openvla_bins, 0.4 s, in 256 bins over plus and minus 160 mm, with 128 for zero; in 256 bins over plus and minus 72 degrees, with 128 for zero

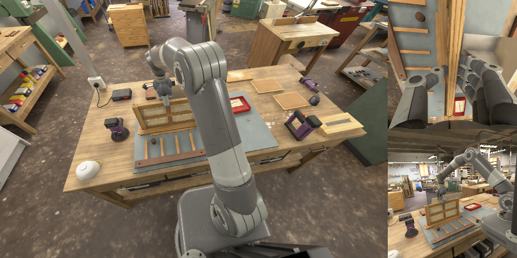R -164 -163 873, -1 53 85, -21 -83 51, 14, tips 0 -20 175, 30 18 177, 0 18 178, -30 17 178. Base. Head -11 53. Camera 847, 0 -60 -80

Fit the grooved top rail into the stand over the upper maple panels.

128 128 128 128 128 128 32 128 109 135 128 139 131 128 140 132 128 140 132 128 128 128 128 128
